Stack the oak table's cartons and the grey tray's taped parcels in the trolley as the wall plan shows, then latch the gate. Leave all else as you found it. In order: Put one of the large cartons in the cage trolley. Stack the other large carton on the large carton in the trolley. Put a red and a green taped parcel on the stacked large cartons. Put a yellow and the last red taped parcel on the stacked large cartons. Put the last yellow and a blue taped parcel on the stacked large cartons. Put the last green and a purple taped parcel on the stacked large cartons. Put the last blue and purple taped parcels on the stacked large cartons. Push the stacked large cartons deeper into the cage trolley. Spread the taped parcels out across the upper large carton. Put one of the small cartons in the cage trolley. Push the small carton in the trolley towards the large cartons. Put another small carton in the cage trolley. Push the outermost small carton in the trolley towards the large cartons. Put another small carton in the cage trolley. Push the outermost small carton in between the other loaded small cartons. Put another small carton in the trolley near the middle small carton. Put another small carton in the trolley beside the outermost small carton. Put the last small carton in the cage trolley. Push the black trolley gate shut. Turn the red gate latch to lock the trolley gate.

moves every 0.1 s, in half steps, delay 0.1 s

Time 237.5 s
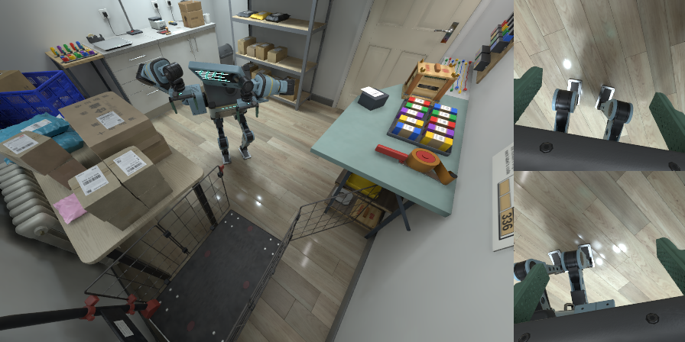C551 R397649488500600500405500470110e338616531 L487672498499600500405499469110e550641534

hold
R495500496500504500500 L505504493501502502500
R488500490500508500500 L516508483501504506500
R475502481498516501500 L533516463502506513500
R463502472499526503500 L548524444503512519500
R455502465499534503500 L558530434503514523500
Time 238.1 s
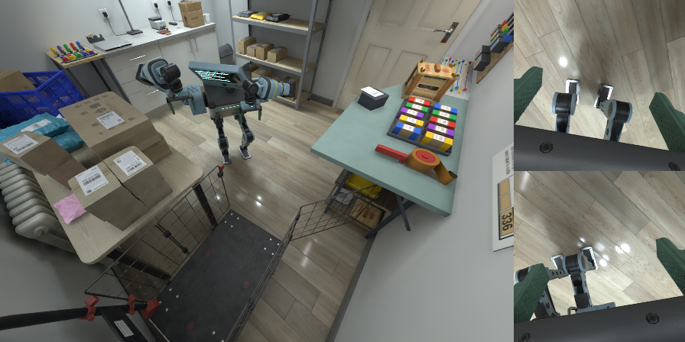C551 R393649485499600499402499479110e337617531 L492674492493600501404493473110e553645534

R450502460499536503500 L565532429504514525500
R450502463499534503500 L565532426503514523500e513540495
R450502465499534503500 L562530428503516523500e504534494
R459502469496530502500 L553524441502514521500
R469502475496522502500 L541520457501510515500
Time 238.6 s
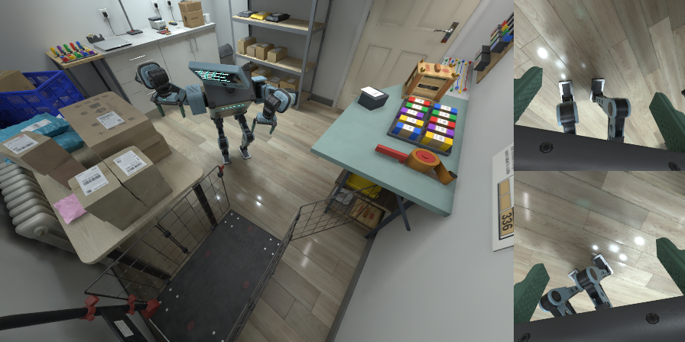C551 R380650475497600499401497512110e335619531 L509683473471595507405472486110e558657533

R481500485498512501500 L523510475501506506500
L508504489
R498500501
hold
hold
hold
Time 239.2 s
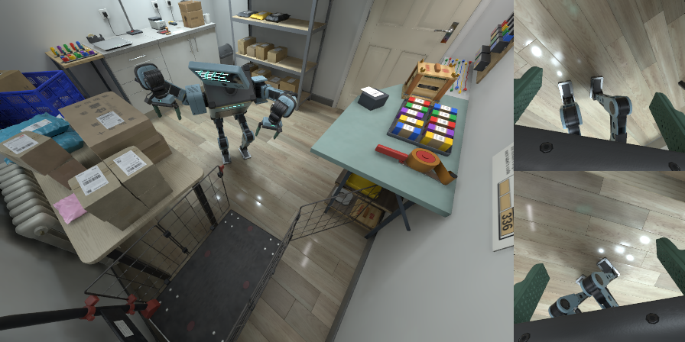C551 R377650472497600498402497519110e334619531 L514685468466594509406467489110e556660531

hold
R502502499e499494498 Le502496504
Re497490499
Re497488499 Le500492504
Re496488500 L500504500501500502500e500494504
Re496486500 Le500490504
